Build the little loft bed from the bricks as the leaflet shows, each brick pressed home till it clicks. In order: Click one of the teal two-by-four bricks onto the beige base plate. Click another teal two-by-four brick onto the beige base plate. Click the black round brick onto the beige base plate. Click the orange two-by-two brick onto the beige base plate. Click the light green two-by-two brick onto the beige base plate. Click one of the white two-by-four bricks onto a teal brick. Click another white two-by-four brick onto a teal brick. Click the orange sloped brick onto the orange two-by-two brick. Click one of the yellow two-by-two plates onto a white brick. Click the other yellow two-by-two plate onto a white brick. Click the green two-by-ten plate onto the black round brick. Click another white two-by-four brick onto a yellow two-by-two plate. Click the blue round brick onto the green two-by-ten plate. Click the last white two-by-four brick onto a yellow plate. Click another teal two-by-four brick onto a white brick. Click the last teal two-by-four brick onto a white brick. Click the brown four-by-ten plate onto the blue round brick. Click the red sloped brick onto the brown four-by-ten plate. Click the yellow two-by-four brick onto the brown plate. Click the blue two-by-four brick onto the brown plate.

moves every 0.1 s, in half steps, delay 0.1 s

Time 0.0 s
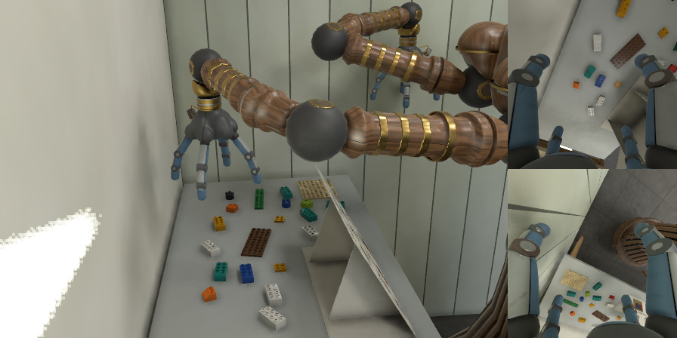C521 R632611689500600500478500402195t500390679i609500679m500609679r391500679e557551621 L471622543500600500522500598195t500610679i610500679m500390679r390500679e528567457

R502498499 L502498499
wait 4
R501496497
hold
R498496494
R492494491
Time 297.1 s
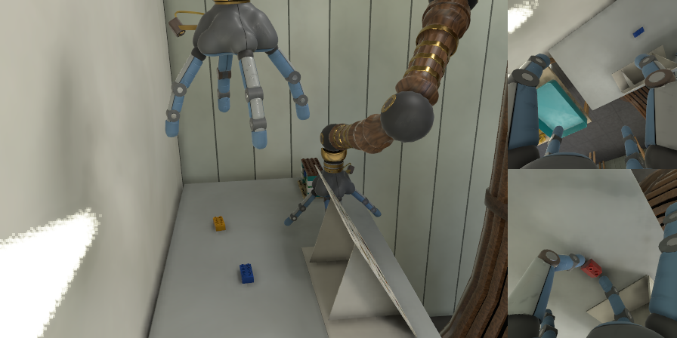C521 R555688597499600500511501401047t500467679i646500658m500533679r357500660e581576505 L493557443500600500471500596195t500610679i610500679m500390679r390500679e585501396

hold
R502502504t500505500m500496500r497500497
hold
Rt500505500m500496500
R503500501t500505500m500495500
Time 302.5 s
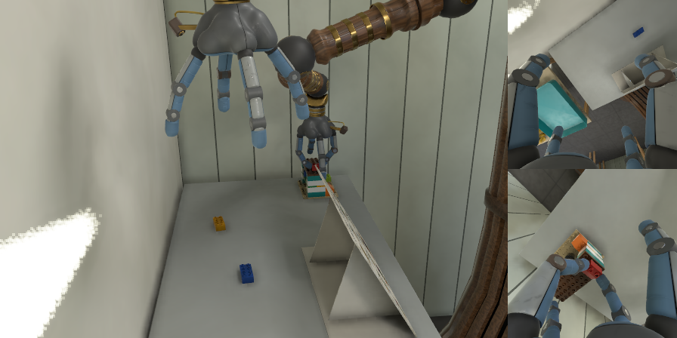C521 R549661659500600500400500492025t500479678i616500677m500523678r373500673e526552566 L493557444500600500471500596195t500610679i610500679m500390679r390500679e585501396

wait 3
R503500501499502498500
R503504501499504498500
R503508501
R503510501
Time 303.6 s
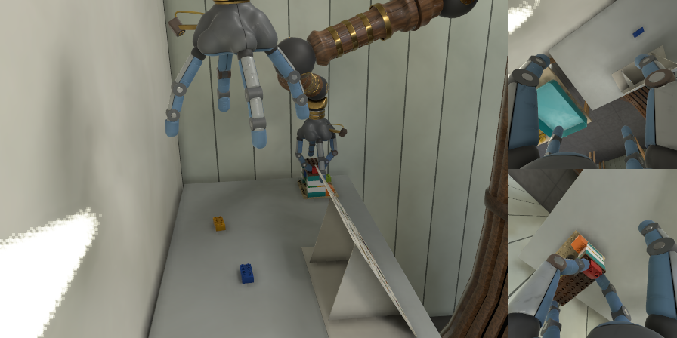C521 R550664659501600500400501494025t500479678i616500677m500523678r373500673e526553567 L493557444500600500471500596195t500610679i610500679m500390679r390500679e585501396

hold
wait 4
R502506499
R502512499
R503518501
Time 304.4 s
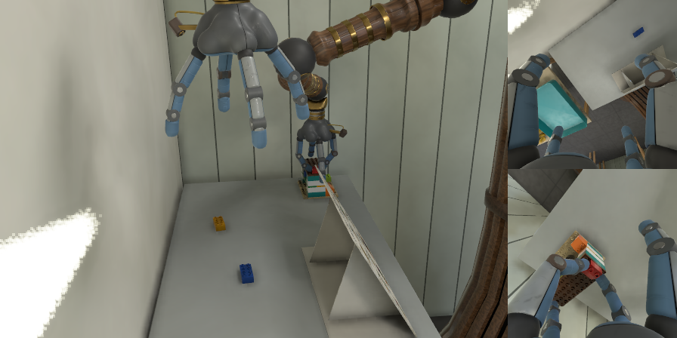C521 R550664659501600500400501494025t500479678i616500677m500523678r373500673e526553567 L493557444500600500471500596195t500610679i610500679m500390679r390500679e585501396

R503522501
R502522499
R502526499
R500528500
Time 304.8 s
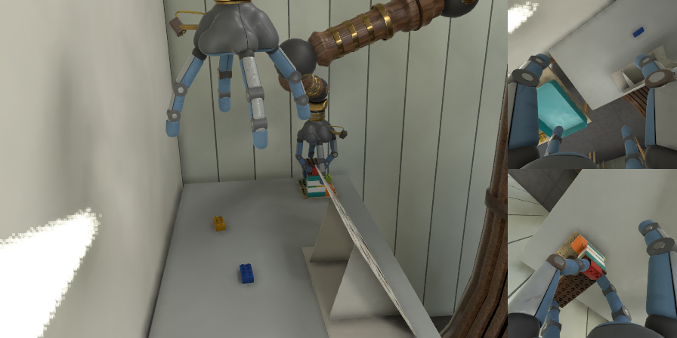C521 R550665659501600501400501494025t500480677i616500677m500524677r373500672e527554567 L494557443500600500471500596195t500610679i610500679m500390679r390500679e585501396

hold
R500526500
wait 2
R500514500t500509495m500485493r499500499
R500504500t500501500m500499500r499500500
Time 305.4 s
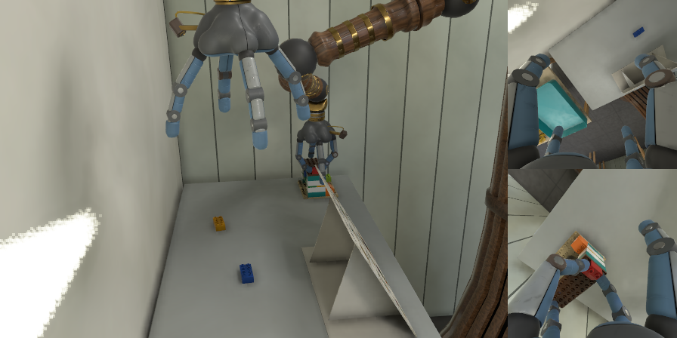C521 R550665659501600501400501494025t500479677i616500677m500524677r373500673e526554567 L493557443500600500471500596195t500610679i610500679m500390679r390500679e585502396

R502500499t500499500m500501500r499500500
R502500499500500500500m500501500
R502494499t500499499m500502500
R502484499t500498499m500503500
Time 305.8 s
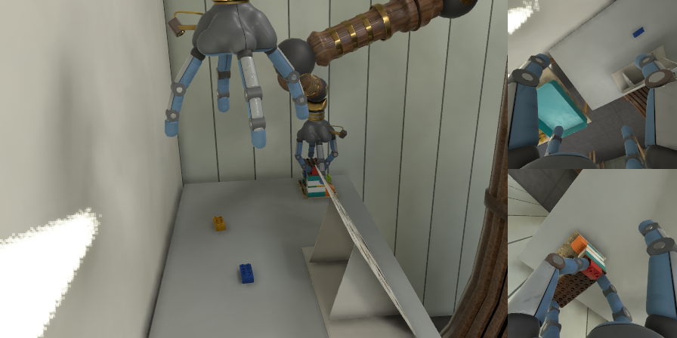C521 R550665659501600500400501494029t500477678i616500677m500526677r373500673e526554567 L493557444500600500471500596195t500610679i610500679m500390679r390500679e585502396

R502474499t500491500i512500494m500508500r492500494
R502468499t500491501i520500489m500507501r493500495e498486492
R502476499i520500488r487500490e500492491
R499486498t500497501i516500489r488500491
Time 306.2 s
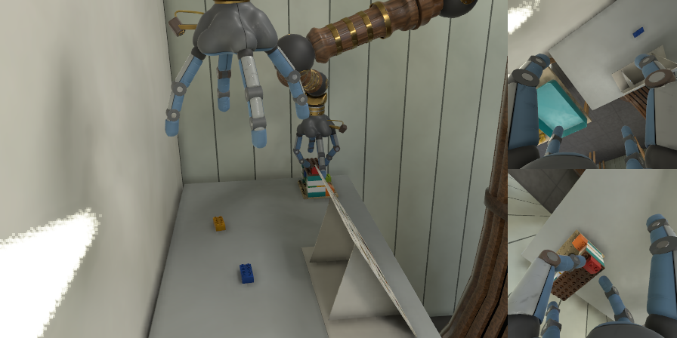C521 R549660659501600500400501494045t500468678i631500669m500533678r372500671e526551566 L493556444500600500471500596195t500610679i610500679m500390679r390500679e585501396

R490490493501500502500i511500491
R478490486t500499501i507500494r486500488
R451494470i503500497r488500490
R424498454500498500500i505500496r492500493
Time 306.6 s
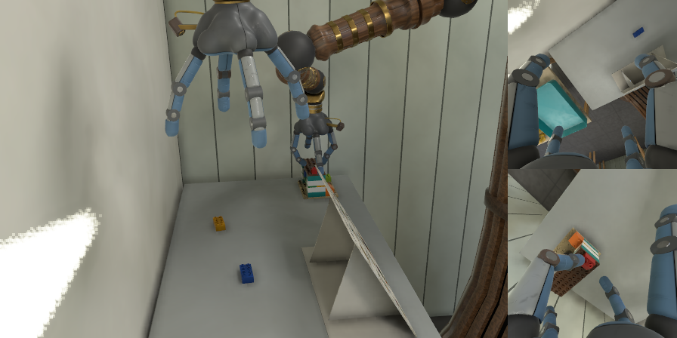C521 R545658657500600501400500494048t500466679i642500661m500533678r361500664e526549563 L493556444500600500471500596195t500610679i610500679m500390679r390500679e585501396

R411504444r495500496
R408510443500498500500e513488448
R409514445500496500500i501500499r499500499
R408516448
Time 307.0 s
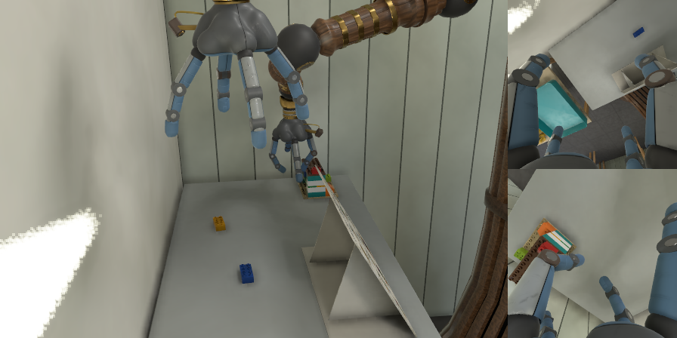C521 R525659645501600501400501493048t500466679i646500657m500534678r355500659e527544552 L493557443500600500471500596195t500610679i610500679m500390679r390500679e585501396

R406516449499498503500r498500498
R408518448499496503500
R410520447
R408524448500498500500
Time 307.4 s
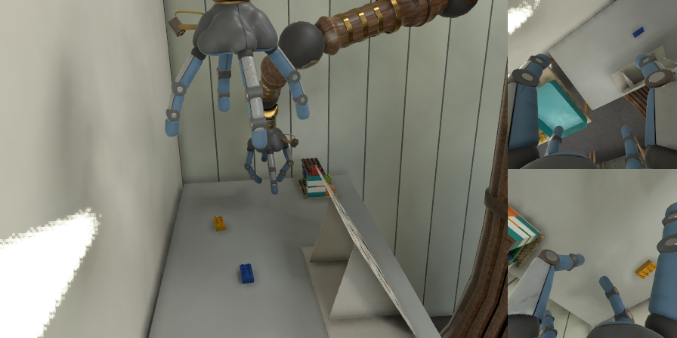C521 R504663633500600500400500490048t500466679i646500658m500534678r356500659e529542546 L493556444500600500471500596195t500610679i610500679m500390679r390500679e585501395

R409524450500496500500
R410526449e505526502
R410528449499498503500e505530506
R413530450499496503500
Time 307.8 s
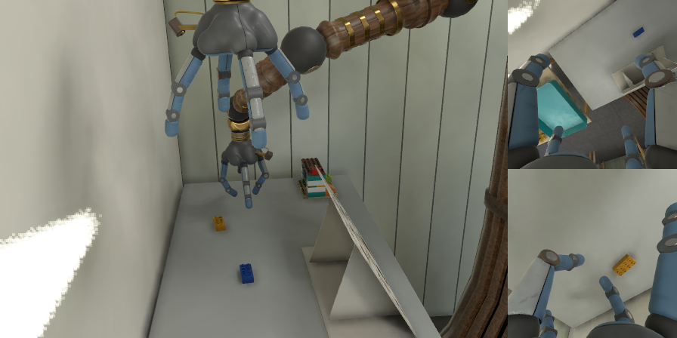C521 R484669621501600500401501488048t500466679i646500658m500534678r356500659e530545545 L493557444500600500471500596195t500610679i610500679m500390679r390500679e585501395

R417534452
R425536457
R453528475
R482514490
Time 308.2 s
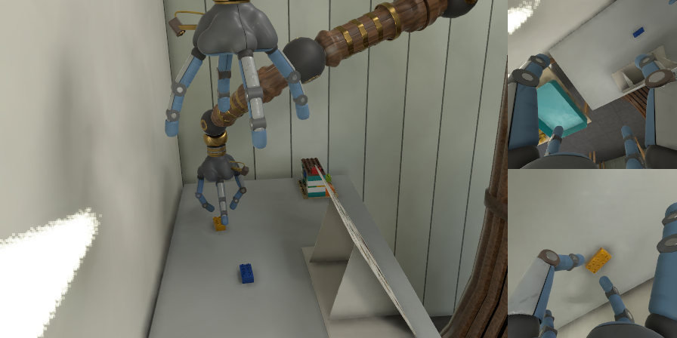C521 R466677611501600500401501487048t500466679i646500658m500534678r356500659e531551549 L493557443500600500471500596195t500610679i610500679m500390679r390500679e585501395

R497506499
R502502499
R503502501
hold
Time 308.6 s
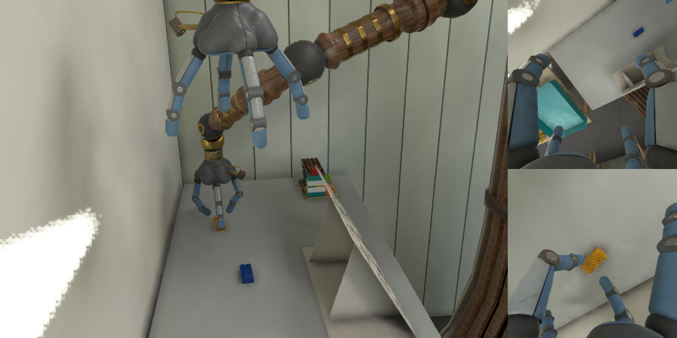C521 R465679610501600500401501487048t500466679i646500658m500534678r356500659e531553551 L493556444500600500471500596195t500610679i610500679m500390679r390500679e585501395

hold
hold
hold
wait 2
R502504499500498500500
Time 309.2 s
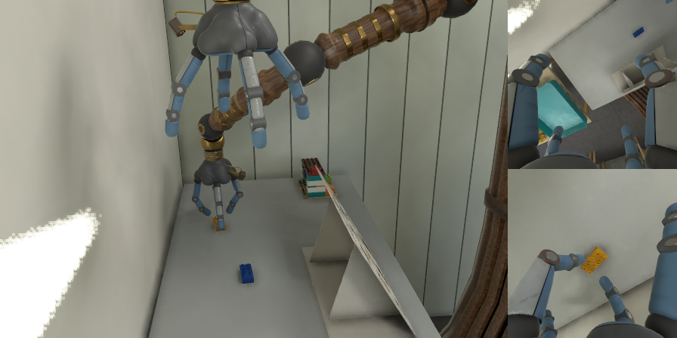C521 R464679611500600500401500487048t500466679i646500658m500534678r356500659e531553551 L493557444500600500471500596195t500610679i610500679m500390679r390500679e585501395

R501510497
R501518497
R501524497
R502526499
